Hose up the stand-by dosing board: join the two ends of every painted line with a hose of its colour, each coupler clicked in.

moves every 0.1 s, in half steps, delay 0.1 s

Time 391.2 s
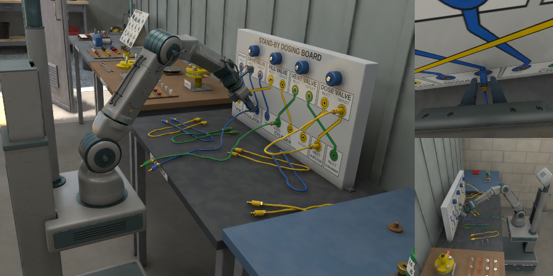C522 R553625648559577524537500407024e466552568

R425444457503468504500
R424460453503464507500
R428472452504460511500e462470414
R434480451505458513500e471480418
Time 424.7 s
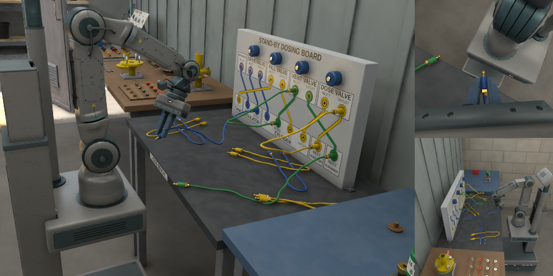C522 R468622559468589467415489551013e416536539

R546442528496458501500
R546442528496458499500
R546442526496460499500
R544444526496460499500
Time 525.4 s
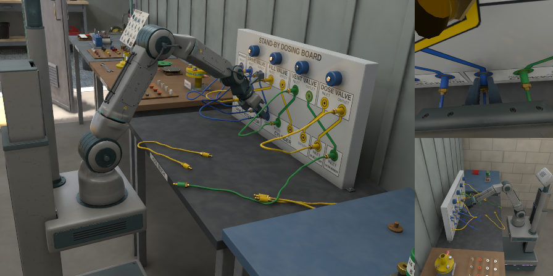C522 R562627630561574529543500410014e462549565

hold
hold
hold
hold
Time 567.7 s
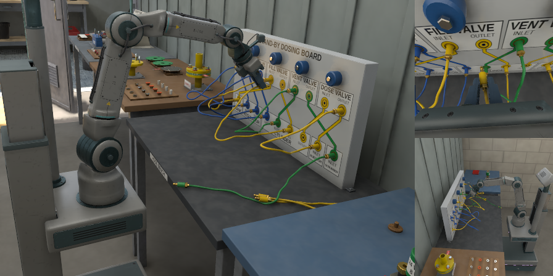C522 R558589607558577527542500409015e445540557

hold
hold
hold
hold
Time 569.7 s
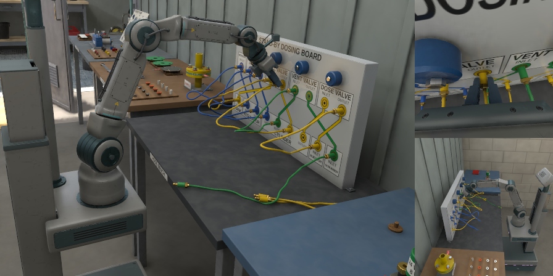C522 R570589612562575522534500406014e451544565

R499500496498500502500
hold
hold
R499500496500500502511
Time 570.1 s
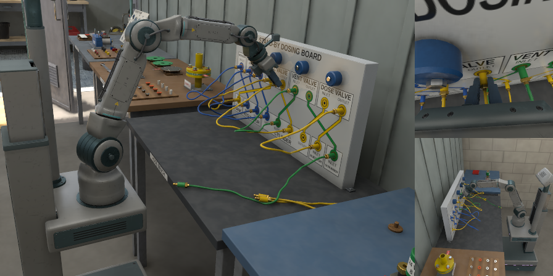C522 R570589612562575522534500406014e452545565

hold
hold
hold
R494496501
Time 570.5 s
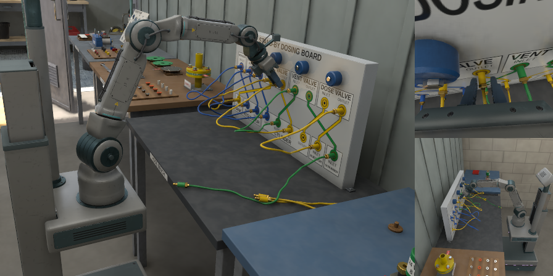C522 R570589611561576522534500406025e452545565

R473476489
R448454473500496500500
R434446453500486500500
R432460441498476502500
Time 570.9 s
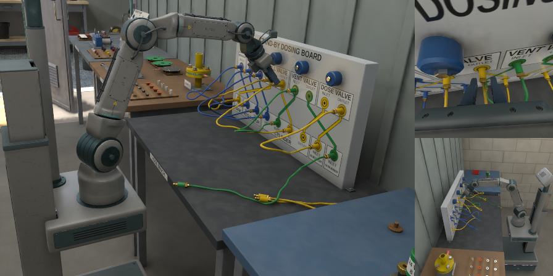C522 R565584609561576523534500406025e448542562

R443480433499468504500
R449492432499462504500
R455500435499460504500
R458500437497460505500
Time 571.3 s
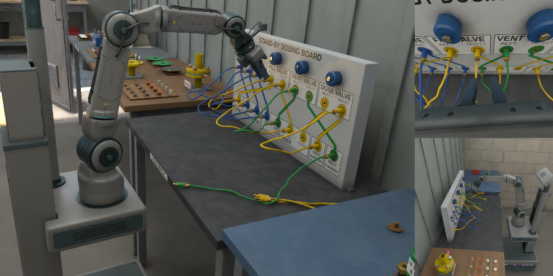C522 R551579595553577536556500417025e436537546

R457500435496460503500
R459502434496458503500
R461504434498458502500
R466508435497460505503
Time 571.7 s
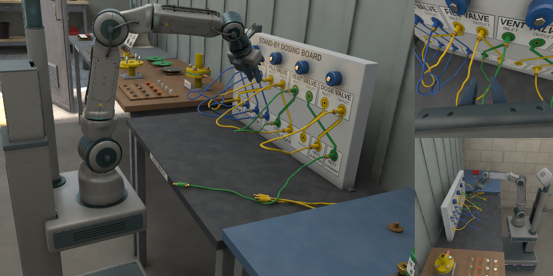C522 R544579584541579546574500433025e433536542

R467512433497460505500
R469514431496460503500
R473518430498460502500
R475522429496460503500
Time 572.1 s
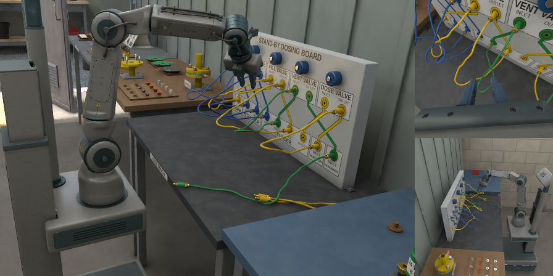C522 R537581570526581553590501456028e434536541

R481526430496460503500
R483528428496460503500
R485530428499458504500
R488532427497458505500
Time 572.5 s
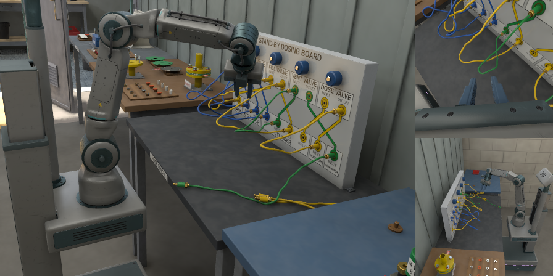C522 R532587554507582557599502486028e444538541

R492536426496460503500
R492540424496460503500
R494542424496460503500
R499544427496460503500e568528493
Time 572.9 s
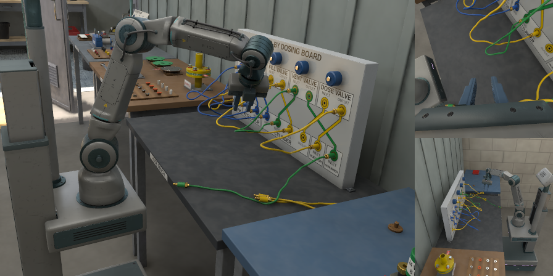C522 R530593541491583555599503510028e453541540

R502546433498460502500
R504548436498460502500
R509552439498460502500
R514556444498460502500
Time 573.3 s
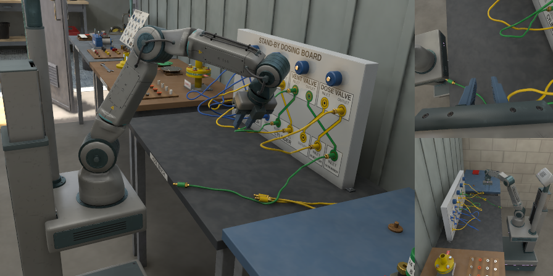C522 R530604525473584548591506541028e469549537

R518560452498460502500e556538475
R523562457500460502500e550538464
R526562463500460502500e547538459
R531566468500460502500e547544457
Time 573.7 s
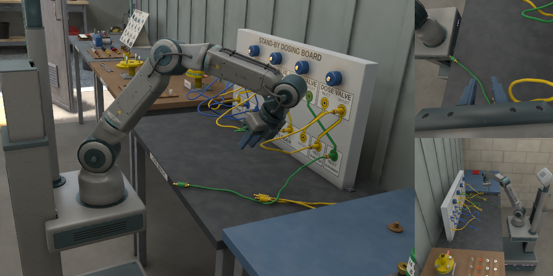C522 R533614517461583539578508562028e478555533

R536570475502460502500e550550460
R539574481503460504500e552558460
R544576488503460504500e554564460
R544574494503464504500e551568468
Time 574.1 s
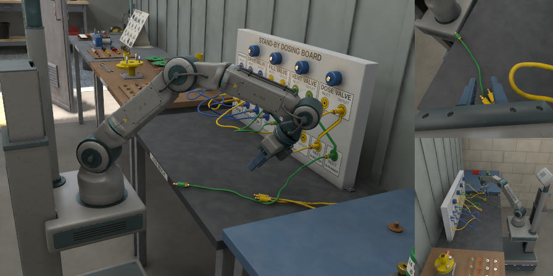C522 R540628511450582528558508581028e488565524

R530548496502478502500e534546484
hold
hold
hold
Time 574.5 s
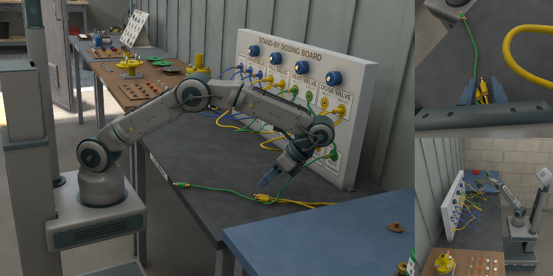C522 R546638510444580520543508590028e495574520

hold
R500500502
hold
R500500502
R500500502
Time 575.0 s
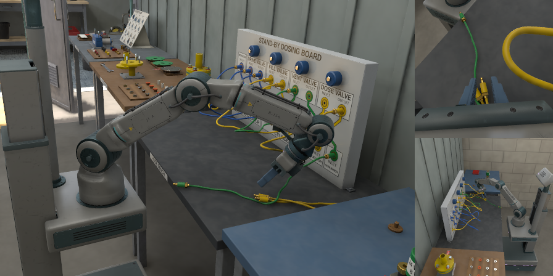C522 R546638510444581520544508590028e495574520

hold
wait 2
R488520500500498500491
R478540500500496502500e492494491
R482546499e495500483
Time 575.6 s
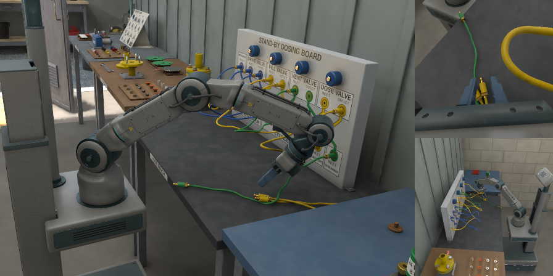C522 R545641511444581520543508590019e495573520

R493538497e501508484
R501528496
R500518498500500500515
R500508498
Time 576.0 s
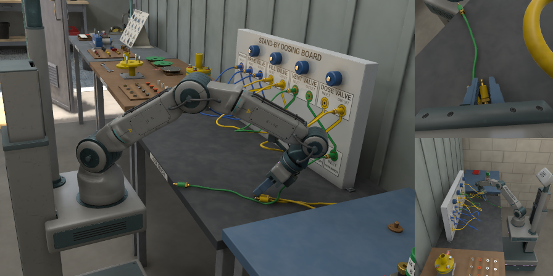C522 R543647510443580519542508590019e495575518

R500502500
hold
R502500500500500500494
R511500494
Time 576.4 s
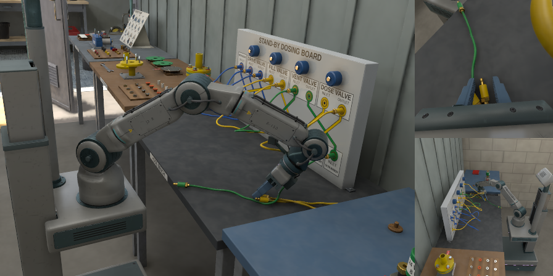C522 R544648510443580519542508590034e495575517

R524500489500500500494
R528500487
R524502489
R515500495
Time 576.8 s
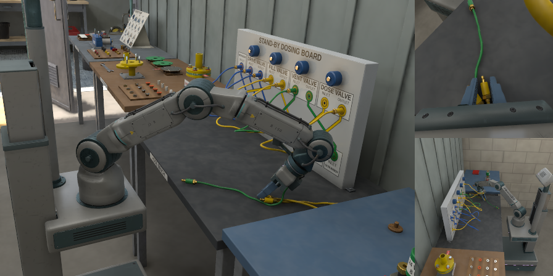C522 R547648508443580519542508590023e498579517

hold
hold
hold
hold
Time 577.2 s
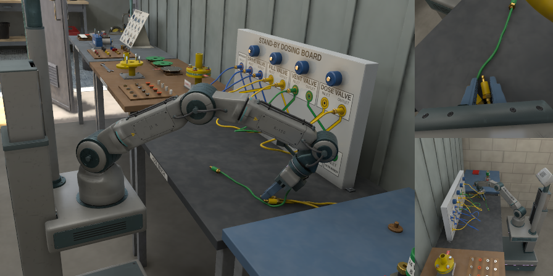C522 R549648508443580519542508590023e499581516

hold
hold
R500500498
hold
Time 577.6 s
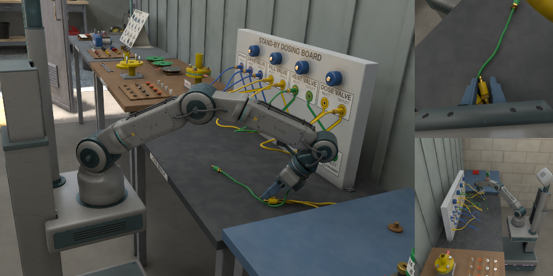C522 R549648508443580519542508590023e499581516

hold
hold
hold
hold
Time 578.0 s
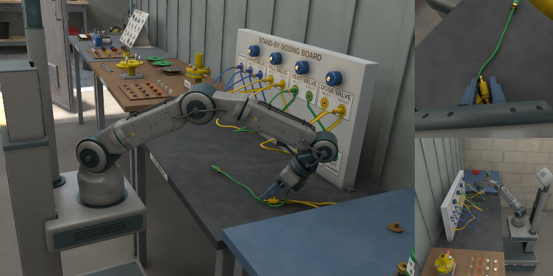C522 R549648508443580519542508590023e499581516

hold
hold
hold
hold
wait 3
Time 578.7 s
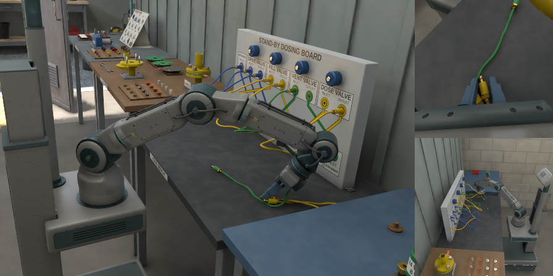C522 R549648508443580519542508590023e499581516

hold
R504504499500490500500
R508508501500484498500
R508508501500486498500
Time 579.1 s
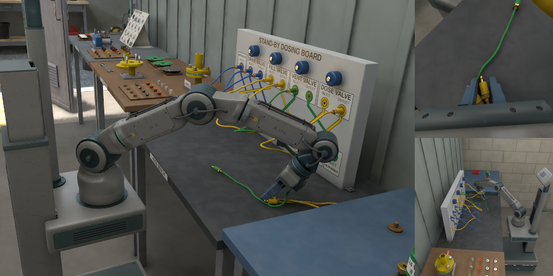C522 R550648507442580516537508593023e500582517

R506508501
hold
hold
R514510499500500498500
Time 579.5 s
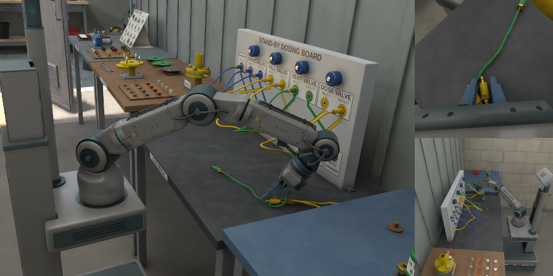C522 R550648507442580514535509593023e500583517

R522512498502502498500
R520512498502502498500
hold
hold
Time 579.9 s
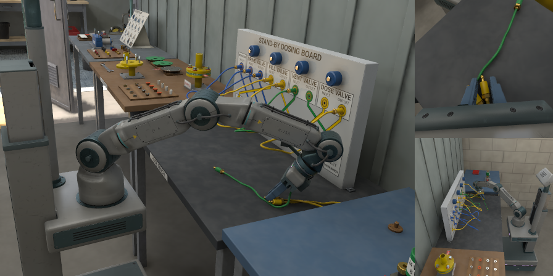C522 R552648507442580515536509593024e502586517

hold
hold
hold
R502512502499504486500
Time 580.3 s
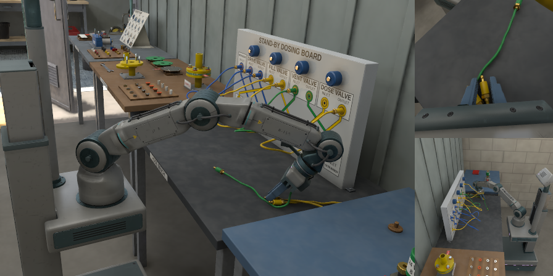C522 R552648507442580515536509593023e502586517

R501514504496508476500
R497516505495510471500
R495516505495510472500
R491518506495512472500
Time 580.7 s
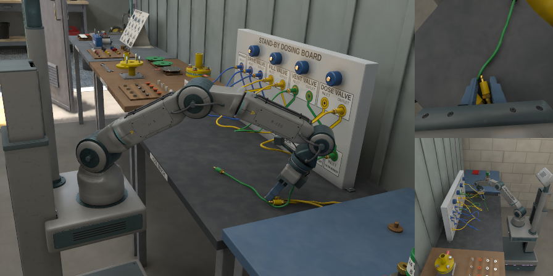C522 R552649507454588514542508590023e497578518

R489518508496512476500
R489518508499508484500
hold
hold
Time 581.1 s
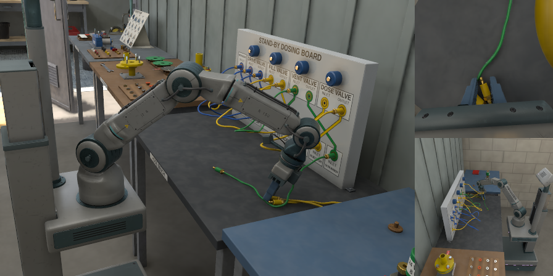C522 R552649508468594512548505588023e489567519

hold
R489522506504500501476
R485524507
R488526510
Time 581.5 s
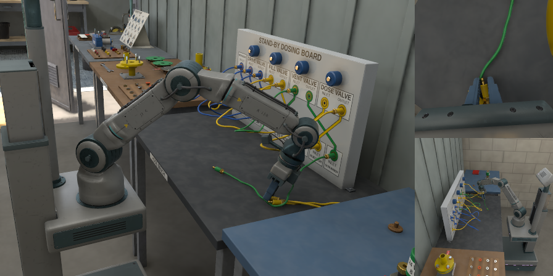C522 R551649507469594512548505588013e488567519

hold
hold
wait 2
R486486513505502503500
R479446518505506503500
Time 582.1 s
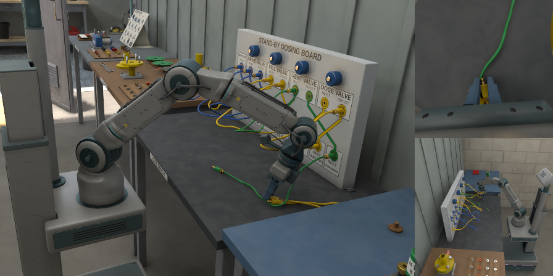C522 R551649507469594511548505588013e488566519

R473416517504516501500
R470412514502528502500
R470434512503538504500
R470452512503542504500
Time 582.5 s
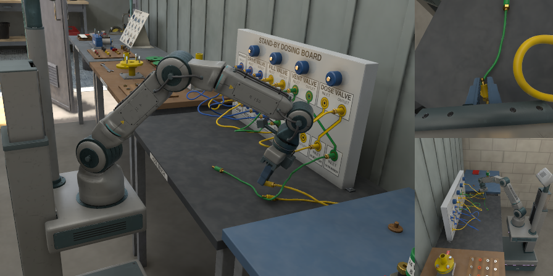C522 R545634511469593518559503581013e479558521

R472466511502542502500
R474472511500542502500
R474476511500542502500
R473478509502542502500
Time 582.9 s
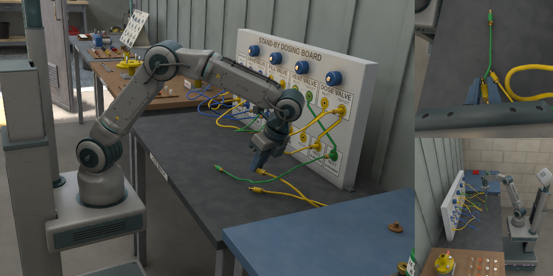C522 R540628513474593527578503563013e473553521

R473480509502542502500
R473482509502542502500
R471482507502542502500
R471480505502542502500
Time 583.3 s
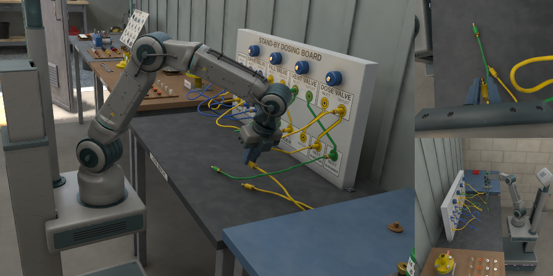C522 R535624516483592535593503538013e465548523

R470480504500542502500
R473480507500542502500
R475480509502542500500
R478478510502542500500
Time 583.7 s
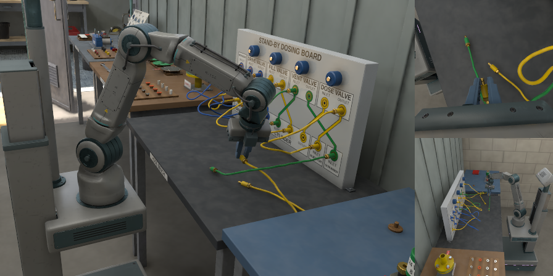C522 R530620517493591540600503509013e455543526

R484478511502542500500
R484478511502542502500
R488478514504542499500
R493474516504542499500
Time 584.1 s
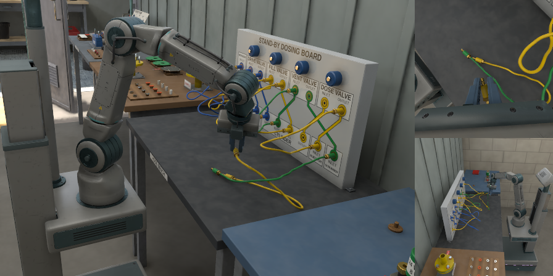C522 R526616519506591542598503480013e445539529

R499474518502542498500
R506472519502542498500
R513472524504542497500
R523470524506542497500
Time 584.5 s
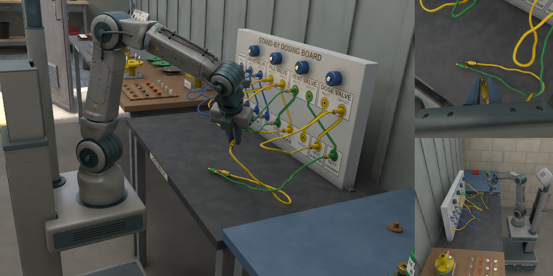C522 R526610523519590540588502453013e436537533

R536468530505540495500
R551464535503540493500
R573460541503538493500
R590458548505534493500
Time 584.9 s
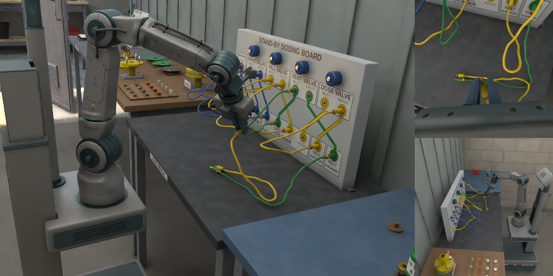C522 R533604529533587536571502430013e431536535

R605460550506528491500
R609462549504524491500
R608462547504522491500
R609464549504520491500
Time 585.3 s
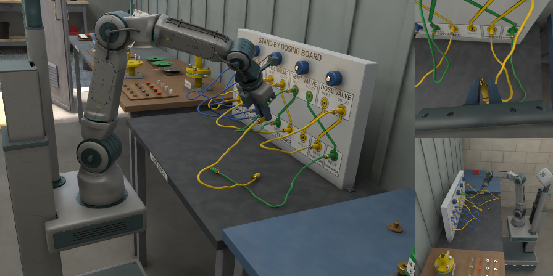C522 R552596538544584530555501417013e440538535

R606470547502518491500
R604476546501516492500
R598488545501512494500
R587498541
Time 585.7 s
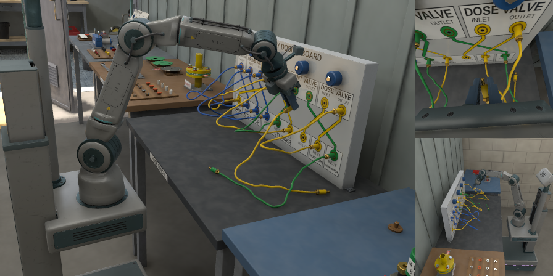C522 R574589548552581526544500410013e455542537

R555502524
hold
hold
R498500498
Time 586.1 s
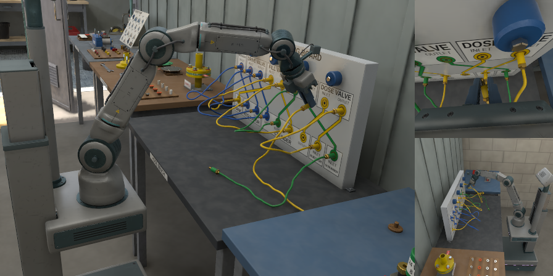C522 R586589553554581525542500409013e466547539

hold
hold
hold
hold
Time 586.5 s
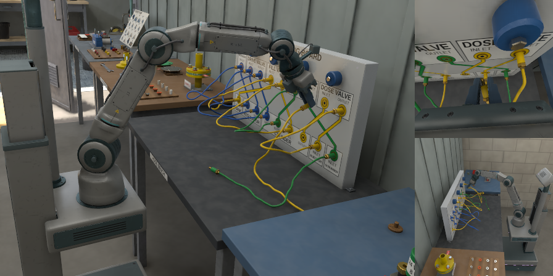C522 R585589553554580525542500409013e466547539

R514492508506500487500
R527484513511498473500
R529484513513500473500
R524488510509500482500
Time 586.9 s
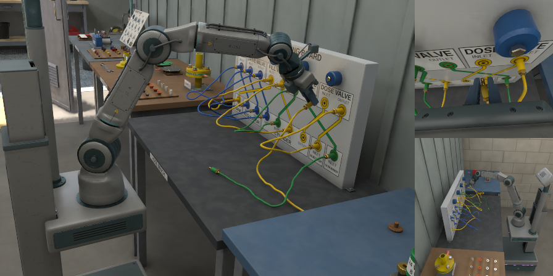C522 R589587555562573529542500409013e465546538

R522494510
R518498509
R511506506
R507510503
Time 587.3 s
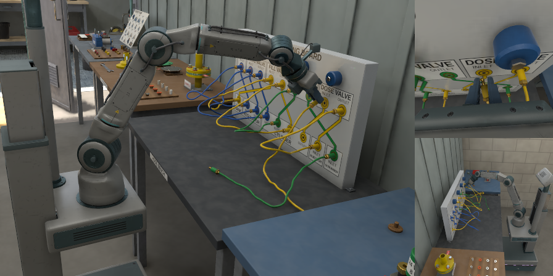C522 R593587556566569531542500409013e466547538

R509508504
R513506506
R516502507
R516500507
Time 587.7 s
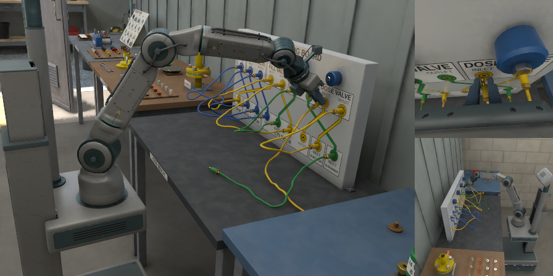C522 R595588557566569531542500409013e468548538

R505498503
R491498498
hold
hold
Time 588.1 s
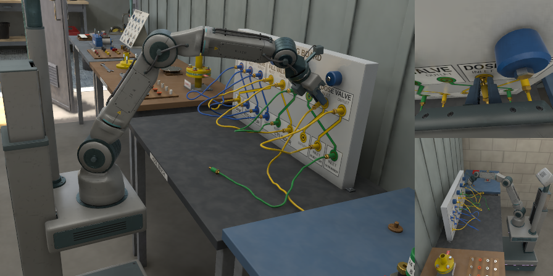C522 R595588557566569531542500409013e469549538

hold
R500500498
hold
hold
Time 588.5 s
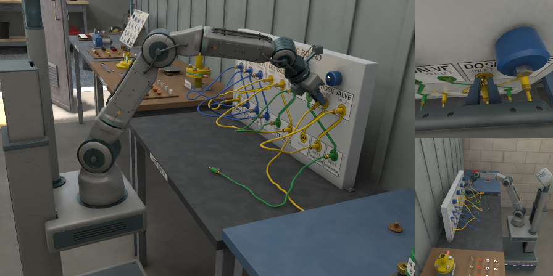C522 R595588557566569531542500409013e469548538

hold
R464494492500490500500
R426486485500480502500
R401478480498476502500
R403480483499476504500
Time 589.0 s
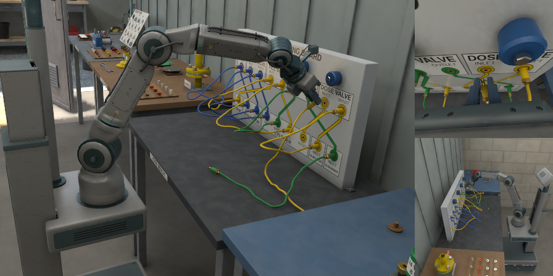C522 R586586555563569536550500413013e459544535

R406484485497476505500
R403482483499474504500
R398488488497472505500
R396494497497470505500
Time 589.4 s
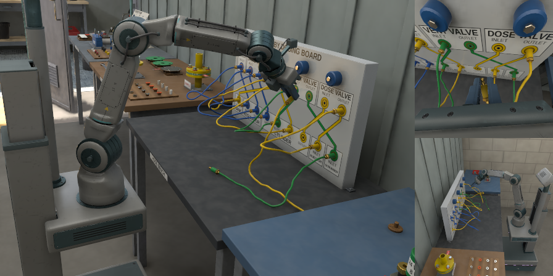C522 R569583553556571543562500421013e449540534

R394506512495466505500
R397516523495462507500
R403532538495458507500
R410540549495458505500
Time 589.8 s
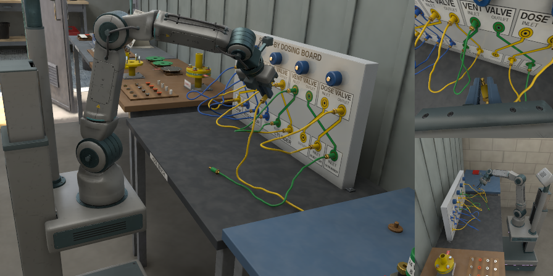C522 R549584554543573552578500437013e436537536

R415548558493458505500
R422550561493460505500
R424552561493460503500
R424552563493460503500
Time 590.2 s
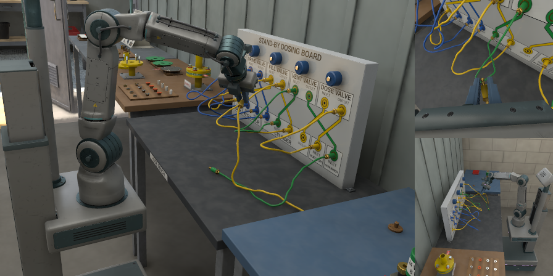C522 R532593565525577559592500461013e430536538

R424552563492460501500
R426554563492460501500
R424552561492460501500
R424552561492460501500
